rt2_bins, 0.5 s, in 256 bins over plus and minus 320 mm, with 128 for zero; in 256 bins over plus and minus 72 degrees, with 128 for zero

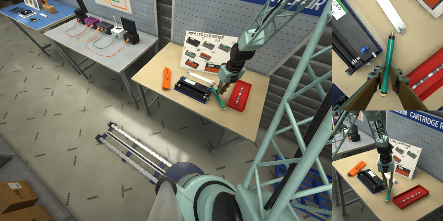R 713 174 73, 6 -8 -100, 71 -70 10, 20. Camera 36 245 759, 41 25 -88, 53 -85 0

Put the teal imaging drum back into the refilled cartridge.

0 128 128 127 128 128 128 226
